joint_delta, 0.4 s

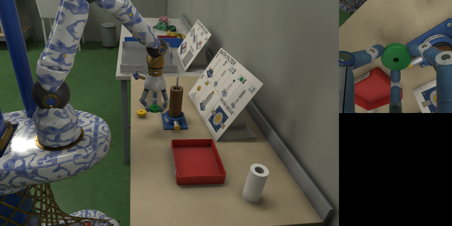R joints -8 17 15 121 -6 43 6, 410 138 125, 0 0 -100, 93 37 0, 43, tips 0 -28 146, 26 15 146, -26 15 146. Torso joints 564. Base. Camera 271 -787 691, 18 82 -54, 98 -18 6

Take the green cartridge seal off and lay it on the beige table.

R475591467563452347541485t500508498i489495496m511494496
